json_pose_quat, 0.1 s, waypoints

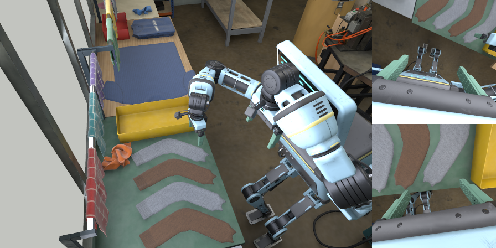R 446 -301 175, 1 0 -100, -6 -100 0, 110. L 364 -11 480, 0 0 -100, 0 -100 0, 110. Base. Camera 791 365 1086, -27 -61 -75, -92 39 2
{"right": {"position": [0.446, -0.301, 0.175], "rotation": [0.000, -1.000, 0.030, -0.004], "gripper": 0.110}, "left": {"position": [0.364, -0.011, 0.480], "rotation": [0.001, 1.000, 0.000, 0.001], "gripper": 0.110}, "base": [0.000, 0.000, 0.000]}

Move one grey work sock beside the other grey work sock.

{"right": {"position": [0.447, -0.302, 0.175], "rotation": [0.004, -0.999, 0.032, 0.001]}, "left": {"position": [0.365, -0.011, 0.480], "rotation": [0.000, 1.000, 0.001, 0.001]}, "base": [0.024, -0.029, 0.030]}
